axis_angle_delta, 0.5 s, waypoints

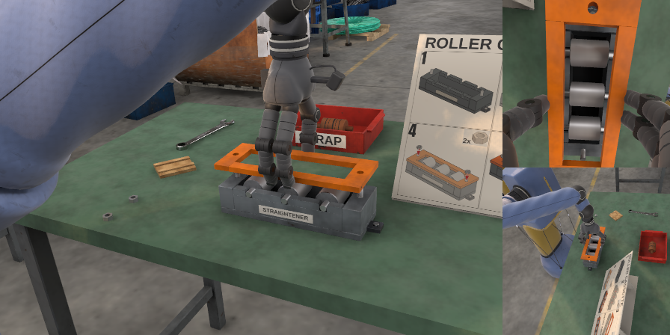R 651 -206 954, 0 1 -100, -97 -26 0, 94, tips 0 -59 176, 15 57 178, -15 57 178. Base. Camera 63 -713 1306, 63 65 -42, 69 -72 -8

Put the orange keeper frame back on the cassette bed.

position: -0.1 -0.1 -0.9; rotation: -0.42 -0.90 -0.09 0.1; gripper: 7.9; thumb: 0.0 3.0 -0.4; index: 0.0 -2.2 -0.1; middle: 0.0 -2.2 -0.1
base: 0.0 0.0 0.0
